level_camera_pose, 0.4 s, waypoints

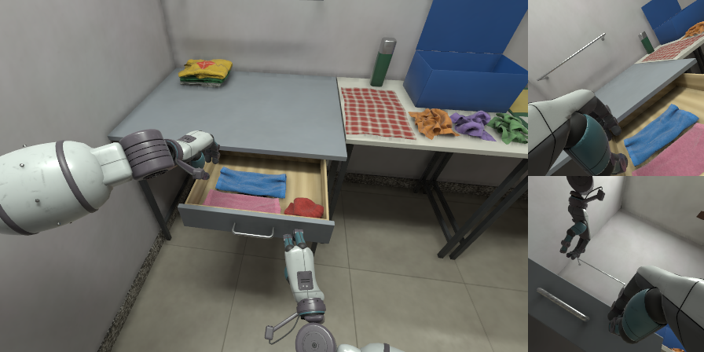R 74 625 393, -5 44 90, -4 -90 44, 0, tips 21 49 153, 30 64 155, 6 63 154. L -161 496 561, 8 95 30, -27 30 -91, 34, tips 22 -31 153, 30 -86 154, 6 -86 155. Base. Head 8 44. Camera 1357, 0 69 72, 100 0 0
R518656348495544590496410544000t500500500i500500500m500500500 L460624390508595530473530409034t500500500i500500500m500500500 B500500500 E500500

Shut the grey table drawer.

R519661351495542591496409542000t500501499i500498499
